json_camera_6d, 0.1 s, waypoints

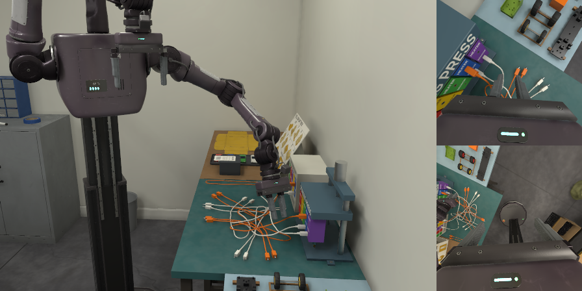R -199 -165 927, -1 96 29, -89 13 -44, 110. L 204 233 1202, 19 97 -13, -91 12 -39, 26. Base. Camera 706, 0 -96 -29
{"right": {"position": [-0.199, -0.165, 0.927], "rotation": [0.454, 0.265, -0.850, -0.891, 0.127, -0.436], "gripper": 0.110}, "left": {"position": [0.204, 0.233, 1.202], "rotation": [0.368, -0.191, -0.910, -0.911, 0.121, -0.393], "gripper": 0.026}, "base": [0.000, 0.000, 0.000]}

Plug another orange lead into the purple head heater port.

{"right": {"position": [-0.199, -0.165, 0.927], "rotation": [0.454, 0.264, -0.851, -0.891, 0.128, -0.436], "gripper": 0.110}, "left": {"position": [0.194, 0.240, 1.207], "rotation": [0.232, -0.141, -0.963, -0.968, 0.069, -0.243], "gripper": 0.026}, "base": [0.000, 0.000, 0.000]}
